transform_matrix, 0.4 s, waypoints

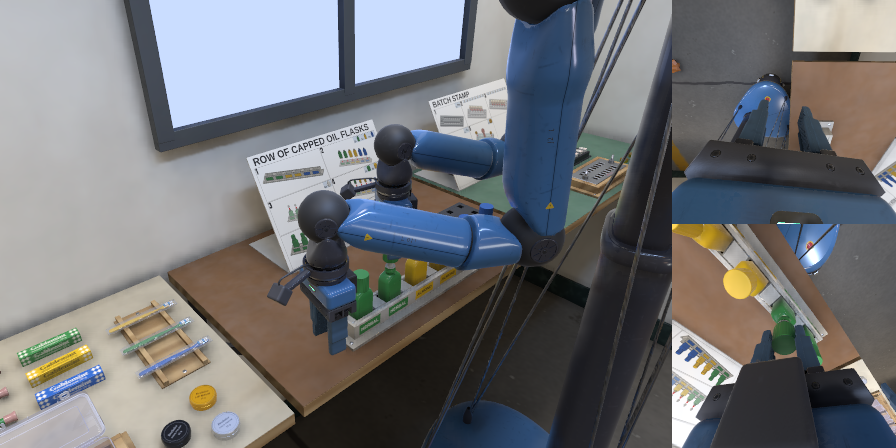R 309 96 161, 0 -1 -100, -65 76 0, 32. L 301 370 147, 0 0 -100, 86 -51 0, 43. Base. Camera -23 905 710, 43 -76 -49, -87 -48 -2
right matrix: -0.763 -0.647 -0.003 0.309 -0.647 0.763 -0.005 0.096 0.006 -0.002 -1.000 0.161; gripper: 0.032
left matrix: 0.505 0.863 0.000 0.301 0.863 -0.505 -0.004 0.370 -0.004 0.002 -1.000 0.147; gripper: 0.043
base: 0.000 0.000 0.000

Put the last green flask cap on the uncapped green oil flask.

right matrix: -0.763 -0.647 -0.001 0.310 -0.647 0.763 0.001 0.096 0.000 0.001 -1.000 0.138; gripper: 0.023
